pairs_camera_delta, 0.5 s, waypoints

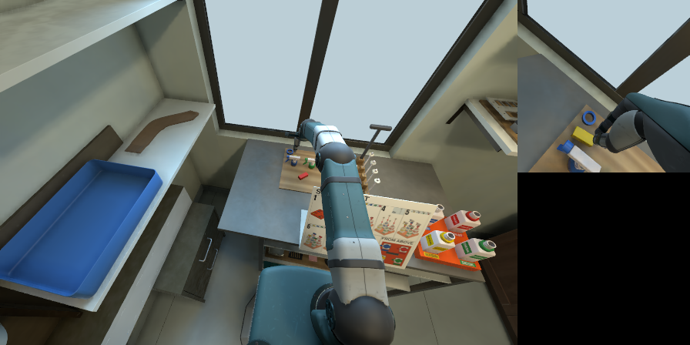R 201 -130 1064, -11 70 70, 18 -68 71, 0, tips 14 39 124, 18 50 125, 7 44 72. Base. Camera 855, 0 -61 -79

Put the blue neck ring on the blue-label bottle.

position x=-10 y=+3 z=+14 rotation rx=+0.5 ry=-0.3 rz=-0.1 thumb thumb_x=+1 thumb_y=+4 thumb_z=-1 index index_x=-1 index_y=+1 index_z=+0 middle middle_x=+0 middle_y=+0 middle_z=+0
